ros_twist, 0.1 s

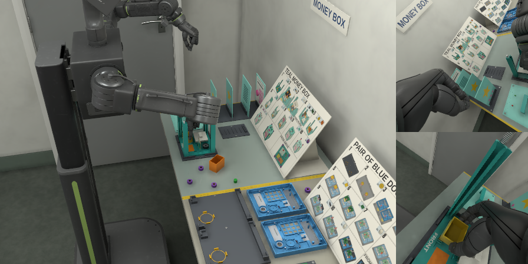R 363 78 37, -17 -16 -97, -1 99 -16, 38, tips 12 14 105, 19 64 105, 5 64 105, -9 36 47, -19 35 43. L 426 328 318, 1 0 -100, -88 48 0, 0, tips 11 -33 104, 16 -40 105, 5 -37 59, -8 -34 52, -18 -33 47. Base. Camera 130 -1380 1092, 15 80 -58, 98 -20 -2

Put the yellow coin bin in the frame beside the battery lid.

right_twist: {linear: {x: 0.000, y: 0.000, z: 0.000}, angular: {x: 0.00, y: 0.00, z: 0.00}}
right_gripper: {position: 0.023}
right_thumb: {thumb_x: -0.013, thumb_y: -0.001, thumb_z: 0.000}
right_index: {index_x: 0.000, index_y: 0.000, index_z: 0.000}
right_middle: {middle_x: 0.000, middle_y: 0.000, middle_z: 0.000}
right_ring: {ring_x: 0.000, ring_y: 0.000, ring_z: 0.000}
right_little: {little_x: 0.000, little_y: 0.000, little_z: 0.000}
left_twist: {linear: {x: 0.000, y: 0.000, z: 0.000}, angular: {x: 0.00, y: 0.00, z: 0.00}}
left_gripper: {position: 0.000}
left_thumb: {thumb_x: 0.000, thumb_y: 0.000, thumb_z: 0.000}
left_index: {index_x: 0.000, index_y: 0.000, index_z: 0.000}
left_middle: {middle_x: 0.000, middle_y: 0.000, middle_z: 0.000}
left_ring: {ring_x: 0.000, ring_y: 0.000, ring_z: 0.000}
left_little: {little_x: 0.000, little_y: 0.000, little_z: 0.000}
cmd_vel: {linear: {x: 0.000, y: 0.000}, angular: {z: 0.00}}
